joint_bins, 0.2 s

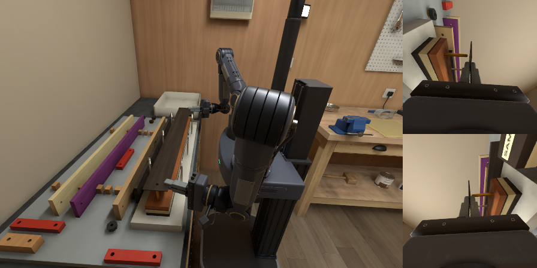R joints 61 38 -11 136 96 91 -102, 353 -345 161, 97 25 0, 0 0 -100, 2. L joints 63 38 -7 138 96 89 -105, 357 327 164, 96 -27 1, -1 0 100, 2. Torso joints 586. Base. Camera 255 778 590, 2 -88 -47, -100 -4 4

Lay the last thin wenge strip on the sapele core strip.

129 131 128 127 128 129 125 0 128 132 128 127 128 128 126 0 128 128 128 128
